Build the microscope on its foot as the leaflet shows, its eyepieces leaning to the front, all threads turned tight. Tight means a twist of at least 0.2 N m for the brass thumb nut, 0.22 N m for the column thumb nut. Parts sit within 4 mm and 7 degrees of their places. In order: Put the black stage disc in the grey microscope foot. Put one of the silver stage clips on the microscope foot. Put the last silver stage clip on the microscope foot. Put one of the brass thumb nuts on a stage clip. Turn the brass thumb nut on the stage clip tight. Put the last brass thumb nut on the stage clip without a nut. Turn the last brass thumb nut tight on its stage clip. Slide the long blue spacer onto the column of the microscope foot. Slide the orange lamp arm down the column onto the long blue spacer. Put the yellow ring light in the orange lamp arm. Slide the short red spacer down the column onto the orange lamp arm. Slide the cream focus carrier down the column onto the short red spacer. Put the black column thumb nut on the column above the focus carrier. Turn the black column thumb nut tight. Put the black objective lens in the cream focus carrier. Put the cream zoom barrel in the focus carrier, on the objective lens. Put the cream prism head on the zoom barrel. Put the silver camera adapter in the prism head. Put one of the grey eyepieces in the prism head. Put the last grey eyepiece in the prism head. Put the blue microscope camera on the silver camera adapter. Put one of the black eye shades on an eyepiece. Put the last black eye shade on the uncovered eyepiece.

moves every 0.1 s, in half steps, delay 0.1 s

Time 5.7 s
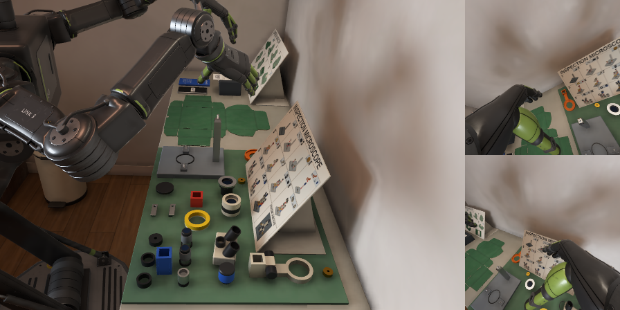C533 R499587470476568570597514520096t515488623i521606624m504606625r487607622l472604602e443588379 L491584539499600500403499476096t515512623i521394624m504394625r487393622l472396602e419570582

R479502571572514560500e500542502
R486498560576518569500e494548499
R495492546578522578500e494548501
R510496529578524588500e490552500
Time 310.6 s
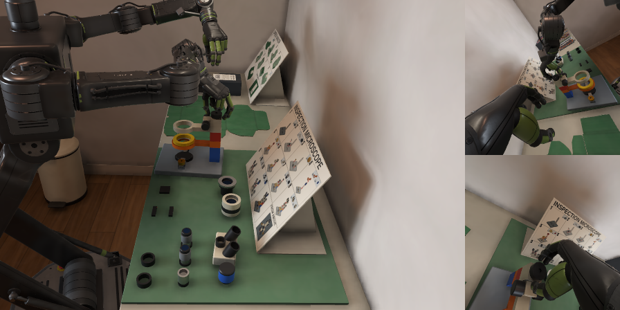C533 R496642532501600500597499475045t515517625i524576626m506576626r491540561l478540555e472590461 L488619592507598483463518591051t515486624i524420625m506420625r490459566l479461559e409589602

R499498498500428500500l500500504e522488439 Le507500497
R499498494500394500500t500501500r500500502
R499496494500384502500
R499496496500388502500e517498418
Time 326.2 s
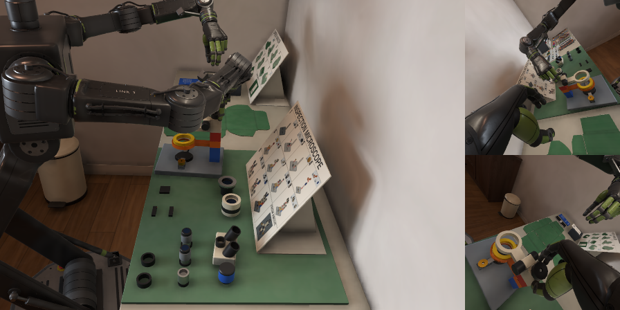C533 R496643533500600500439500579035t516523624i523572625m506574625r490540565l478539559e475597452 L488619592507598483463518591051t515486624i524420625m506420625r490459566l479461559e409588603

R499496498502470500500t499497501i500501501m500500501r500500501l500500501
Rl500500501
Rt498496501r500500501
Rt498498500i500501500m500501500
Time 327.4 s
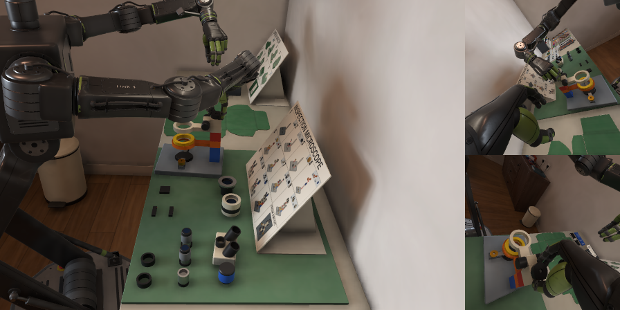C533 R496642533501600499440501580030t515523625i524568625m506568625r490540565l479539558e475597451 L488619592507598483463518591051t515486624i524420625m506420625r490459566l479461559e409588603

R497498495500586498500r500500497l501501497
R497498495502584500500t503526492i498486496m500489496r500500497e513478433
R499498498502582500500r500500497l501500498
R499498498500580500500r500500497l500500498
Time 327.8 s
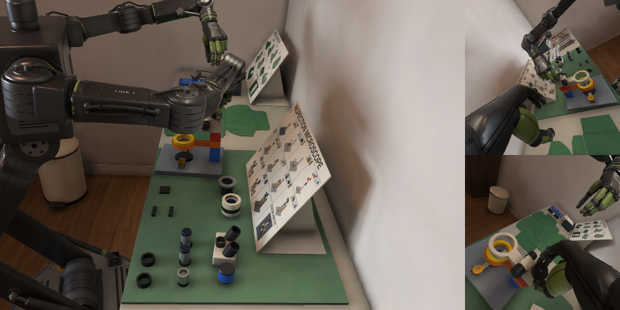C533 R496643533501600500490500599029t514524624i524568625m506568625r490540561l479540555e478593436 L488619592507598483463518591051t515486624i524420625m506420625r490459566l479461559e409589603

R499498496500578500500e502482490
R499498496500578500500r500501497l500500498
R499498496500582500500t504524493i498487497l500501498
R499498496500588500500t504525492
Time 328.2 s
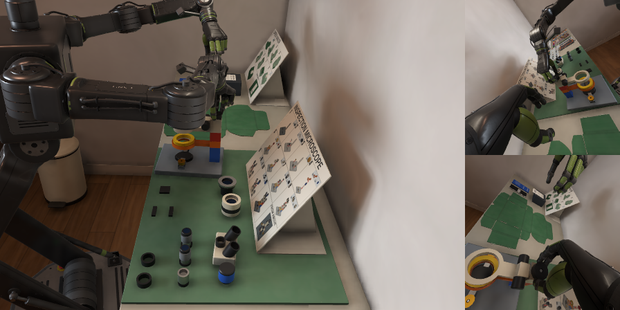C533 R495643533500600500552500585029t514524624i524568625m506568625r490541558l479540553e479589435 L488619592507598483463518591051t515486624i524420625m506420625r490459566l479461559e409588603

R499498496500594500500i498486496r499501498
R499498496498604500500t504525492l500501499
R499498498498612500500
R501498494499618498500t505525493i496486496r500502499l500501499
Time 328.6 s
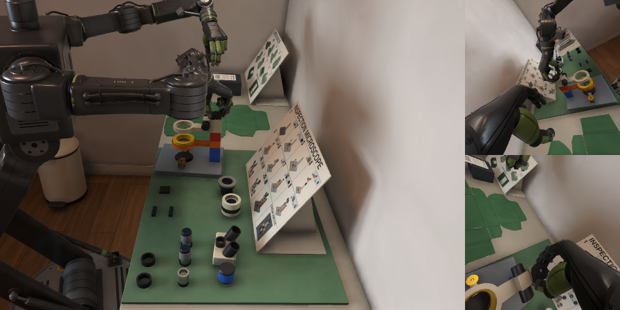C533 R495643534500600501596500528027t512526624i527566625m506570625r490541556l478541551e477589449 L488619592507598483463518591051t515486624i524420625m506420625r490459566l479461559e409588603

R502498490499612498500t505518496i496490498m500489497r500501500e467506599
R504498484498574500500t503504500i498499500m500494499
Rt502496500i500505500m500497499r500499500l500499501
Rt501493500i500508500m500499499r500499500
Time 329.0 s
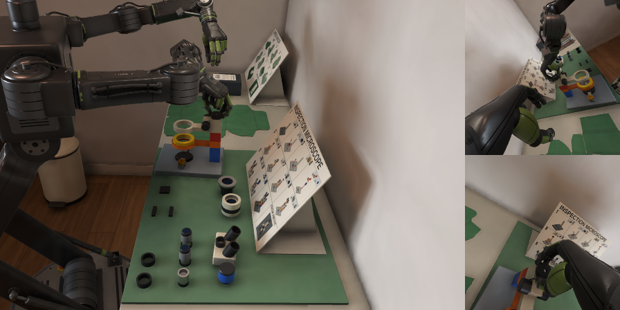C533 R495643535501600501597499477025t513529624i528562625m506574626r490542556l478542551e472590462 L488619593507598483463518591051t515486624i524420625m506420625r490459566l479461559e409588603

Rt499491500i500510501m500501499
R498498491t499493500i499511500m500505499r500499504l501498502
Rt501494500i496508500m500502500l501499505
Rt501498500i496504500r500499507l501499505
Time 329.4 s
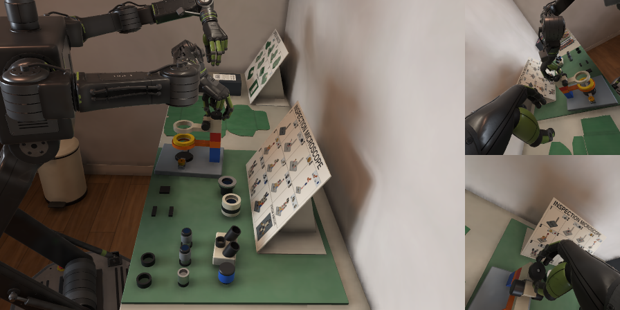C533 R496642531501600500597499475042t513519624i527574625m506576625r490541558l478540553e472590461 L488618591507598484463518591051t515486624i524420625m506420625r490459566l479461559e409588602

R498500501500492500500t501500500
R500498498500452500500i499499500r500500504
R501496494500410502500i500499500r500500502l500500502
R500496492501388502500r500500502e529492402
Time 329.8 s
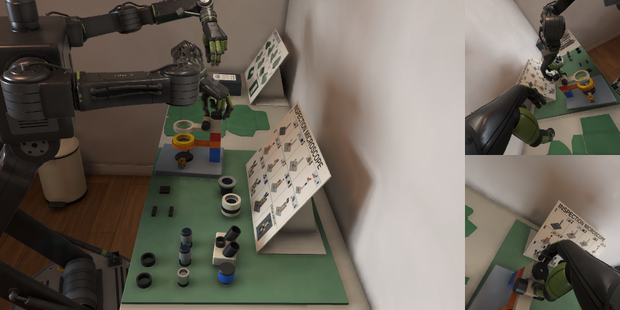C533 R496643533501600499600499499044t514517624i524576625m506575625r490540564l479539557e475589453 L488619592507598483463518591051t515486624i524420625m506420625r490459566l479461559e409588603

R499498496501384502500e521496408
R499498498502392500500l501500501
R498498500502402500500e508492446
R498498500502410500500
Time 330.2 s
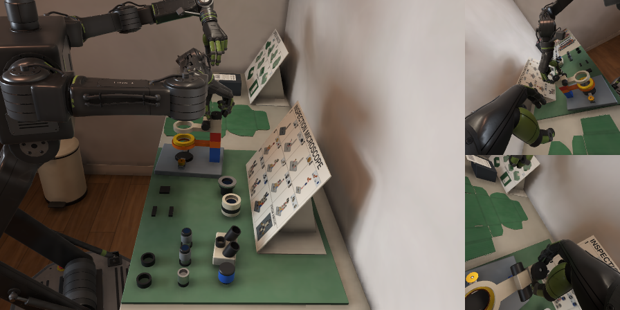C533 R496643532500600499570500571043t514517624i524576625m506575625r490540566l479539559e479588437 L488619592507598483463518591051t515486624i524420625m506420625r490459566l479461559e409589603

R498494500502416500500
R499496498502420500500
R500496498502422500500
R499498498502422500500
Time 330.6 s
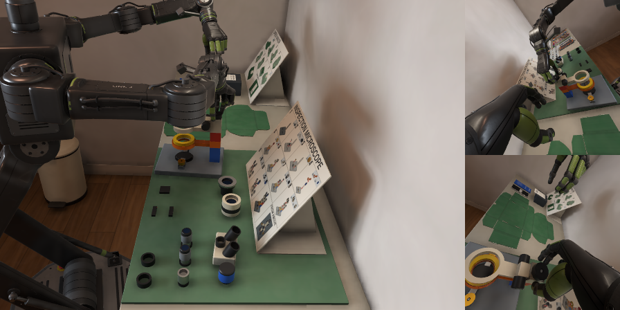C533 R496643533501600500510500600043t514517624i524576625m506575625r490540566l479539559e479592435 L488619592507598483463518591051t515486624i524420625m506420625r490459566l479461559e409589603

R498498500502422500500
R499498498500420500500t501502500i500499500m500499500e487536563
R497496497500416500500t501509499i499495499m500496499r500500499l500500499
R497498497500414500500t501502500i500498500m500499500r500500501l500500501
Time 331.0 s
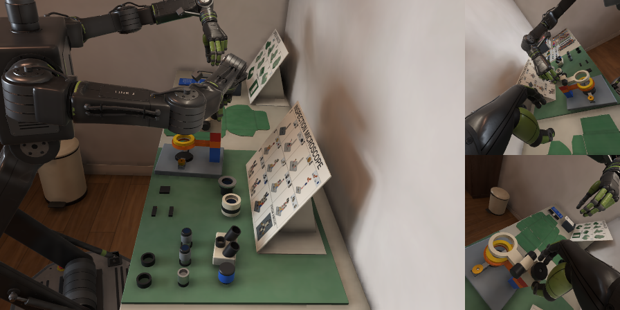C533 R496642533500600500460500592042t515518624i524575625m506575625r490540566l479539559e476598446 L488619592507598483463518591051t515486624i524420625m506420625r490459566l479461559e409588603

R496498499500434500500t501508499i499496499m500496499r500500499l500500499
R496496499500468500500t500497501i500496501m500496501r500500501l500500501
Ri500496500
R499498496500500498500i500496500m500496500
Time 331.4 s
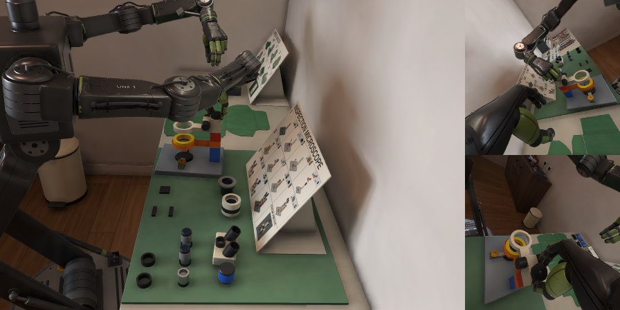C533 R496642533500600500428500570035t516520624i523569626m506570626r490540566l479539559e473597457 L488619592507598483463518591051t515486624i524420625m506420625r490459566l479461559e409588603

Rt499503500i500499500m500499500
Rt500513498i500495499m500495498r500500498l500500498
Rt501522495i499490498m500491497r500500497
Rt501517496i499491498m500493497l501500497
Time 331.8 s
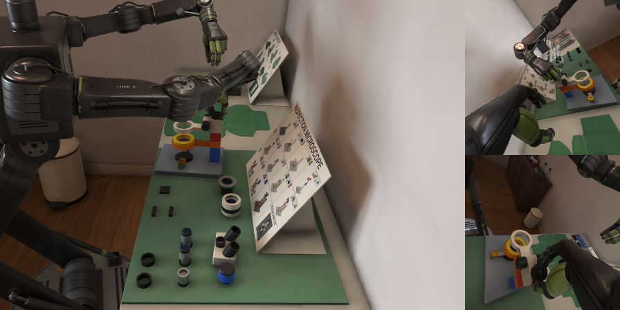C533 R496643533500600500429500570030t515523624i524568625m506568625r490540564l478539558e474597457 L488619592507598483463518591051t515486624i524420625m506420625r490459566l479461559e409588603

R499498496500522500500t501517496i499490498m500491497r500500497l501501497
R499498496500558498500t501517496r500500497e522504431
R499498496500580498500t501518495r500500497l501500498
R499498496500586498500t502520495i498490497m499490497r500500497l500500498e517484420
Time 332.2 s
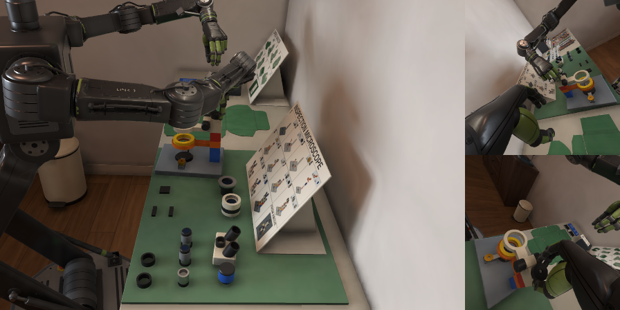C533 R496643533501600500464501593029t514523624i525566625m506568625r490540561l479540555e477598445 L488619592507598483463518591051t515486624i524420625m506420625r490459566l479461559e409588603

R499498496500584500500t504522494i497489497m499489496l500500498
R499498496500582500500t504524493m500487495r500501497l500500498
R499500496500580498500l500501498
R499498496500578498500i498488496r500501498e501488486
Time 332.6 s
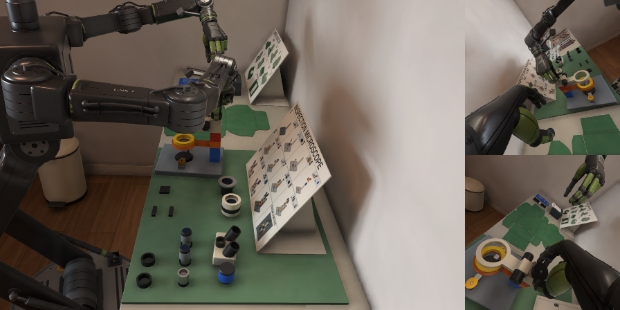C533 R496643533500600500522500597029t514524624i524567625m507568625r490541558l479540552e479591434 L488619592507598483463518591051t515486624i524420625m506420625r490459566l479461559e409588603

R499498496500578498500r500501498
R501498494498584500500
R503498495498590500500t507523494i499490497m497483494r499501499l500501499
R506498491499586498500
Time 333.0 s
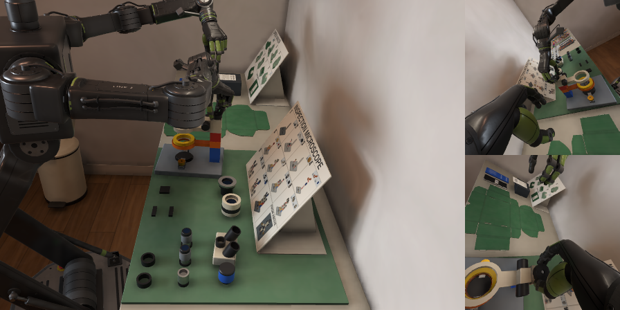C533 R494643534499600502573499568027t513526624i523563624m510572627r490542556l478541551e478590437 L487619592507598483463518591051t515486624i524420625m506420625r490459566l479461559e409588603

R509500488497568497500t508521494i499493498m496483494r499501499
R512500482497554497500t502519494i499494499m496483494r500501499
R515500479496548499500t499514495
R514500476494546499500t498511496
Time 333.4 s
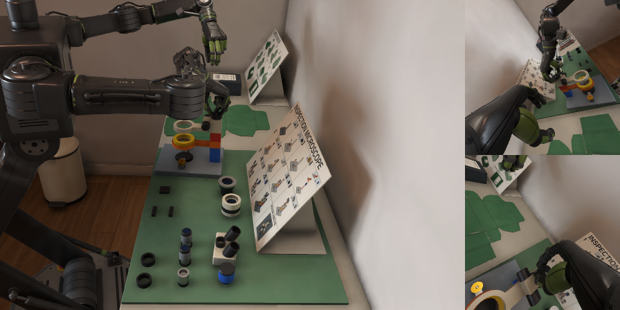C533 R493643536500600503592499539014t518536622i522557623m510573627r490543556l478542551e477591445 L488619593507598483463518591051t515486624i524420625m506420625r490459566l479461559e409588603

R514500475494546499500t499512496i500496499m496481494
R499498494500496500500t499510497 B500500500
R496500493500480500500i501500500m495484495
Rt498504499i500497500m496482494
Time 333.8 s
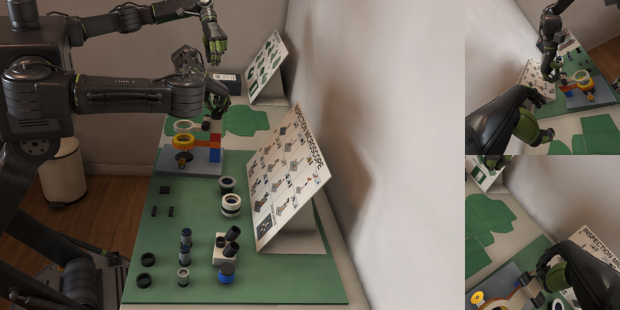C533 R493642537500600505592498539003t519544620i523556623m509569627r490543556l478542551e477592446 L488619592506598483463518591051t515486624i524420625m506420625r490459566l479461559e409588603

hold
R501498488t498504499i499495499m497482494
R497496497500500500500t498503499
hold
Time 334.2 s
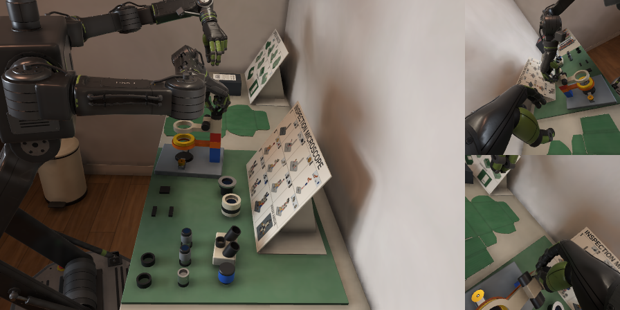C533 R493642538500600506592498539000t517544620i523554623m507564627r490543556l478542551e477592447 L488619592507598483463518591051t515486624i524420625m506420625r490459566l479461559e409588603

Rt499504499m498485494
Ri500496499
R497498497500500500500
Ri499495499
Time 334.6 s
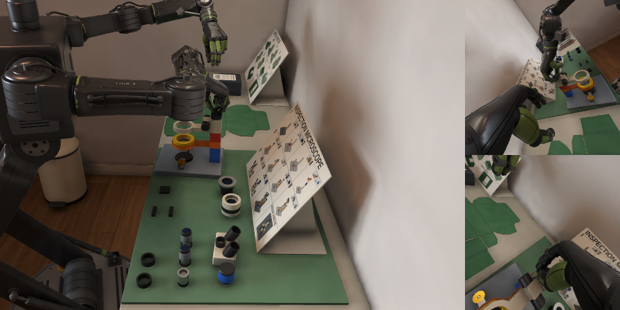C533 R493642538500600507592498540000t517545620i523554624m507560626r490543556l478542551e477592447 L488619592507598483463518591051t515486624i524420625m506420625r490459566l479461559e409588603

Rt500505499
Rm499489496
Rt500505498i499494498
R499498498500500500500t500506498m499488496
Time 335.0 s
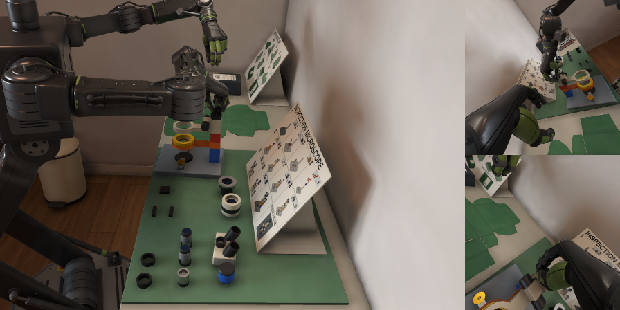C533 R493642538500600507592498540000t516545621i523554624m507559626r490543556l478542551e477592447 L488619592507598483463518591051t515486624i524420625m506420625r490459566l479461559e409588603

Ri499493498
hold
R495498495t501507498i499493498m499490496
Rt501506497
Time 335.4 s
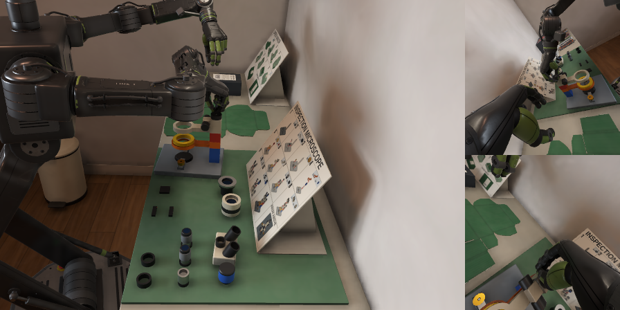C533 R494642538500600507592497540000t516545621i523554625m507556626r490543556l478542551e477592447 L488619592507598483463518591051t515486624i524420625m506420625r490459566l479461559e409588603

Rt500502498i500497498m499494496r500500501l500500501
Rt499489502i501508501m500505499r500498503l501498504
Rt499476503i502518501m499516500r500498506l501498506
Rt499474503i502521501m499517500r500497506l501498507
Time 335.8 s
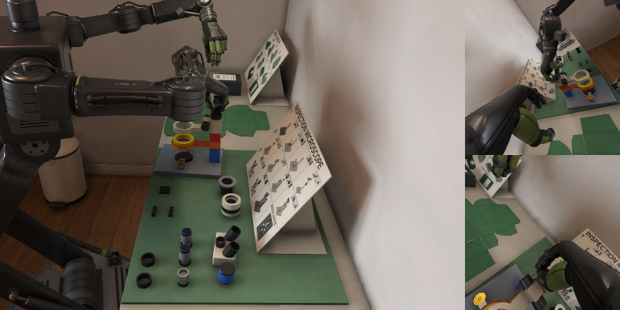C533 R493642538500600507592498540019t515531623i524565626m507565625r490541560l479540555e477592447 L488619592507598483463518591051t515486624i524420625m506420625r490459566l479461559e409588603

Ri500516500m499517500r500499507
Rt500492501i499507500m500507500l500499503
Rt500498500i499502500
hold
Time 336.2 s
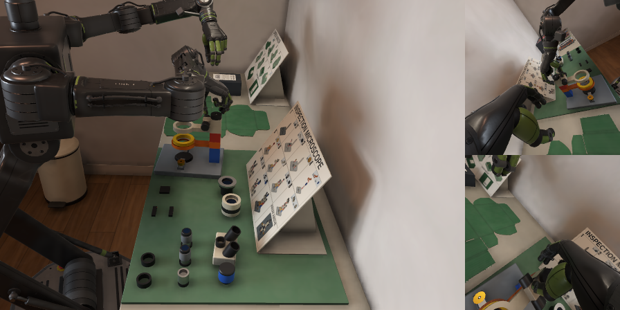C533 R493642538500600507592498539043t515518624i524575626m506576625r490540566l479539559e477592447 L488619592507598483463518591051t515486624i524420625m506420625r490459566l479461559e409588603

hold
hold
R504498482490476498500
R513500460484434498500
R516502459488410499500e511494427
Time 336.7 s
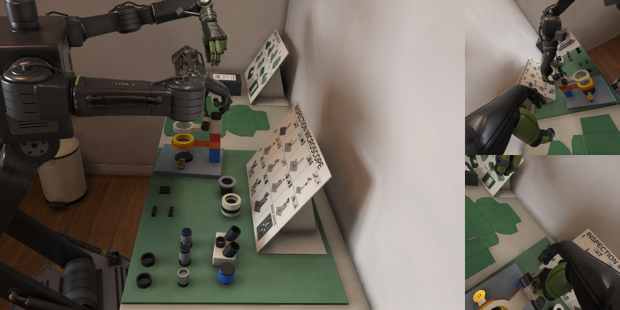C533 R494642536500600501586499552042t515519624i524575626m507576625r490540566l479539559e478591442 L487619592507598483463518591051t515486624i524420625m506420625r490459566l479461559e409588603

R508500475496408501500e506488446
R500498492500412502500e502494472
R498496500501416502500
R495496503501418502500
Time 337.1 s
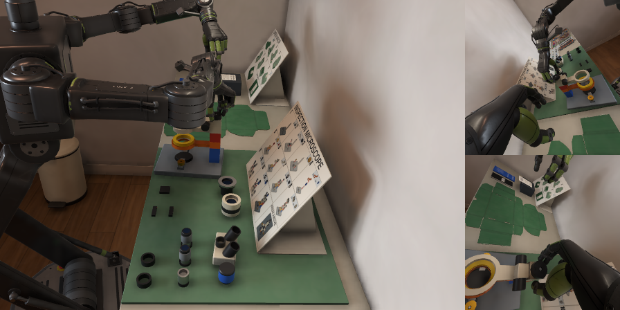C533 R496643531500600498536502593042t515519624i524575626m506576625r490540566l479539559e479591434 L488619592507598483463518591051t515486624i524420625m506420625r490459566l479461559e409589603

R498496500502418500500
R499498498501416502500
R499498496500414502500
R497498497500412502500
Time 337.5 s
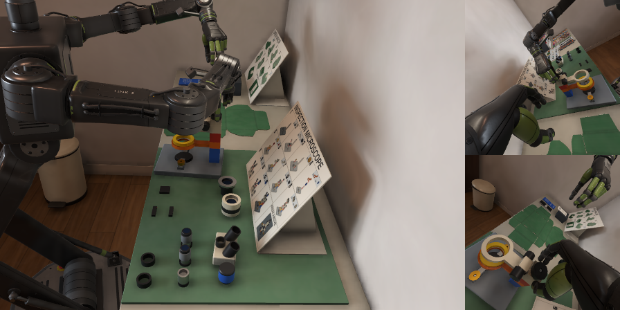C533 R496642532500600498476502597042t515519624i524575626m507576625r490540566l479539559e478597441 L488619592507598483463518591051t515486624i524420625m506420625r490459566l479461559e409589603

R496498499501410502500
R496498499501428502500
R497496497500464500500
hold
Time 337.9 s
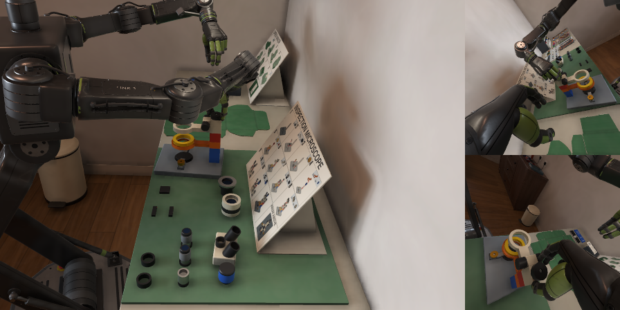C533 R496643532500600498428501570042t515519624i524575626m507576625r490540566l479539559e474596457 L488619592507598483463518591051t515486624i524420625m506420625r490459566l479461559e409588603

hold
hold
hold
R499498496500504500500t500505500i500494500m500494500
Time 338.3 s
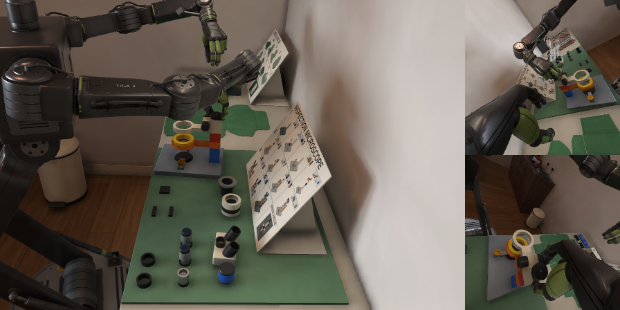C533 R496642531500600498428502569042t515519624i524575626m507576625r490540566l479539559e474596457 L488619592507598483463518591051t515486624i524420625m506420625r490459566l479461559e409588603

R497498493502506500500m500489500
R497500493502504499500t500505500i500494500m500495500
R499498494502506499500t500504501i500494500m500500499
R501500494500538498500t500499500i500499500m500498499e513498454
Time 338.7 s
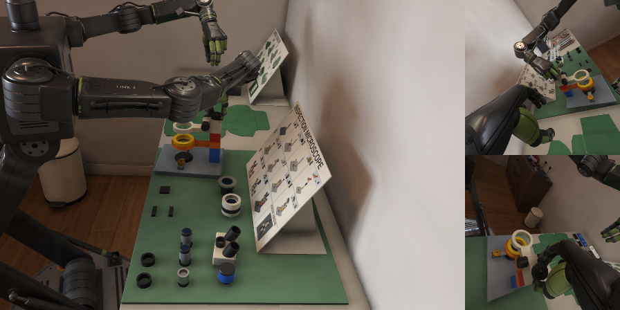C533 R496642531501600499430501572032t515523624i524570626m507571626r490540566l479539559e475597454 L487619592507598483463518591051t515486624i524420625m506420625r490459566l479461559e409588603

R501500496500574498500t501508498i499495498m500493498r500501499l500501499
R499498494500588498500t502517495i498491497m499488497r500500497l501500497e518486412
R501500494500586498500t502523493i498487496m499485495
R501500496500582498500t502520494r500500497l501501497
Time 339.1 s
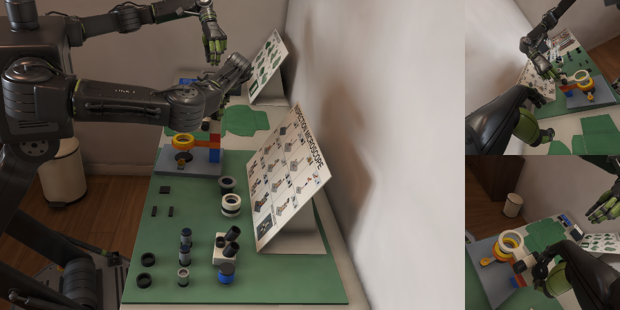C533 R495643531501600498473502596029t515526624i524569625m506571625r490540564l479539558e478594438 L487619592507598483463518591051t515486624i524420625m506420625r490459566l479461559e409589603

R503498495500580498500r500500497l501501497
R503498495500580498500r500500497
R503500495500578498500t501520494r500500497l500500498e501484496 Le505498497
R504500493500580498500r500500497l500500498
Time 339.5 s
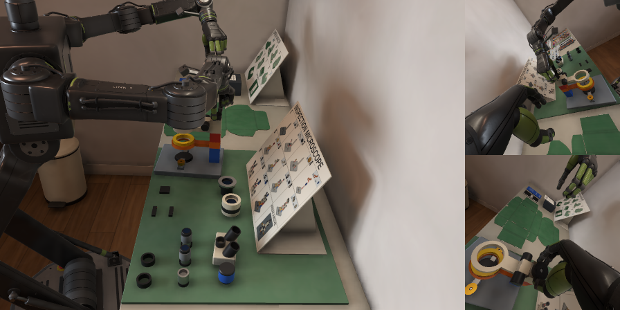C533 R495643532500600499536501593029t514525624i524568625m507571626r490540560l479540554e479589433 L487619592507598483463518591051t515486624i524420625m506420625r490459566l479461559e409588603

R504498493500588498500
R506498491499594496500t505520494i498491498m497481493r500501498l500501498
R509500490497606495500i499493498m497481493
R511500486497616497500t505520494i499492498m496481493
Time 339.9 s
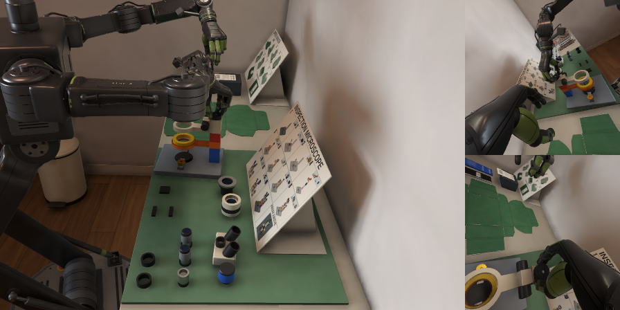C533 R494643533500600501579500561028t512527623i523564624m510575627r490540558l479540552e478588442 L487619593507598483462518591051t515486624i524420625m506420625r490459566l479461559e409588603

R499498494500496500500i499494498r499501499l500501499e501500502 B500500500
Rt502516495i499495499m494479493
hold
Rm497482494r500502499
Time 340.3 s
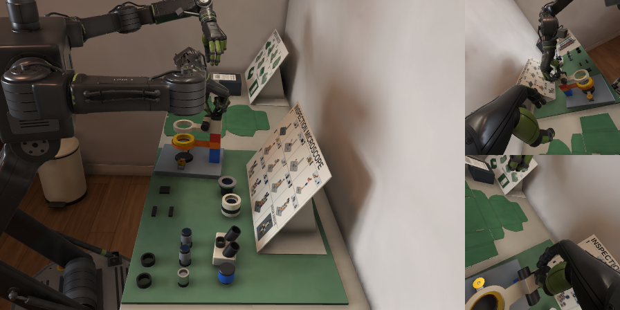C533 R493643534499600502583499556012t519538621i522556622m509571626r490541557l478542551e478588442 L488619592507598483463518591051t515486624i524420625m506420625r490459566l479461559e409588603

hold
R496498499500500500500t498509496i500499500m497483494
Rt498508497
Rt499509497i500498500m498483494
